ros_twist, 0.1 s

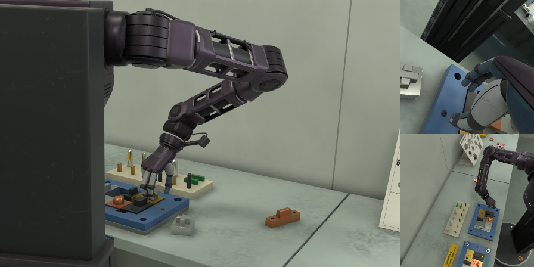R 278 -151 897, 1 0 -100, -83 56 -1, 41, tips 12 13 104, 20 66 105, 5 66 105, -9 34 55, -18 33 50. Base. Camera -949 -392 1371, 96 11 -25, 13 -99 3

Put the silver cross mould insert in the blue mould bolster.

twist: {linear: {x: -0.081, y: -0.133, z: -0.010}, angular: {x: 0.01, y: 0.01, z: 1.09}}
gripper: {position: 0.041}
thumb: {thumb_x: 0.000, thumb_y: 0.000, thumb_z: 0.000}
index: {index_x: 0.000, index_y: 0.000, index_z: 0.000}
middle: {middle_x: 0.000, middle_y: 0.000, middle_z: 0.000}
ring: {ring_x: 0.000, ring_y: 0.000, ring_z: 0.000}
little: {little_x: 0.000, little_y: 0.000, little_z: 0.000}
cmd_vel: {linear: {x: 0.000, y: 0.000}, angular: {z: 0.00}}
